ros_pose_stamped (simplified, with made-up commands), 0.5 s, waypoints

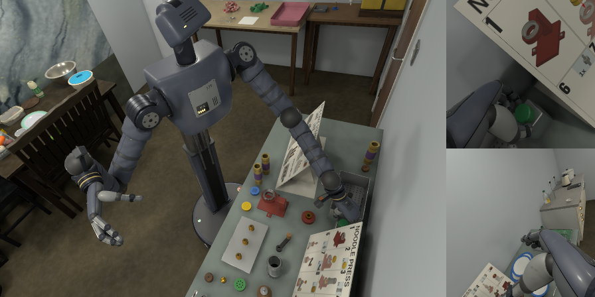R 400 -438 1384, 70 56 -44, 63 -77 1, 96, tips 15 -12 123, 21 106 124, 4 106 125, -13 107 122, -28 104 102. L 680 200 890, -1 0 -100, -100 -9 1, 25, tips 16 -20 124, 15 -76 125, 7 -44 68, -9 -40 60, -21 -39 55. Base. Camera 850 -358 1963, -59 31 -74, 60 78 -15
right_pose: {position: {x: 0.4003, y: -0.4381, z: 1.3838}, orientation: {x: -0.797, y: -0.289, z: -0.502, w: 0.173}}
right_gripper: {position: 0.0960}
right_thumb: {thumb_x: 0.0149, thumb_y: -0.0120, thumb_z: 0.1231}
right_index: {index_x: 0.0211, index_y: 0.1056, index_z: 0.1242}
right_middle: {middle_x: 0.0039, middle_y: 0.1063, middle_z: 0.1253}
right_ring: {ring_x: -0.0126, ring_y: 0.1067, ring_z: 0.1216}
right_little: {little_x: -0.0282, little_y: 0.1044, little_z: 0.1022}
left_pose: {position: {x: 0.6802, y: 0.2000, z: 0.8901}, orientation: {x: 0.738, y: -0.674, z: -0.002, w: 0.003}}
left_gripper: {position: 0.0251}
left_thumb: {thumb_x: 0.0162, thumb_y: -0.0198, thumb_z: 0.1244}
left_index: {index_x: 0.0148, index_y: -0.0757, index_z: 0.1253}
left_middle: {middle_x: 0.0067, middle_y: -0.0441, middle_z: 0.0679}
left_ring: {ring_x: -0.0093, ring_y: -0.0399, ring_z: 0.0599}
left_little: {little_x: -0.0212, little_y: -0.0390, little_z: 0.0545}
base: {forward: 0.0000, left: 0.0000, turn_left: 0.000}

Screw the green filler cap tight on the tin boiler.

right_pose: {position: {x: 0.4005, y: -0.4384, z: 1.3836}, orientation: {x: -0.797, y: -0.288, z: -0.502, w: 0.173}}
left_pose: {position: {x: 0.6812, y: 0.1993, z: 0.8907}, orientation: {x: 0.926, y: -0.377, z: -0.002, w: -0.001}}
left_gripper: {position: 0.0182}
left_thumb: {thumb_x: 0.0151, thumb_y: -0.0243, thumb_z: 0.1244}
left_index: {index_x: 0.0148, index_y: -0.0714, index_z: 0.1253}
left_middle: {middle_x: 0.0062, middle_y: -0.0440, middle_z: 0.0737}
left_ring: {ring_x: -0.0103, ring_y: -0.0398, ring_z: 0.0657}
left_little: {little_x: -0.0213, little_y: -0.0389, little_z: 0.0600}
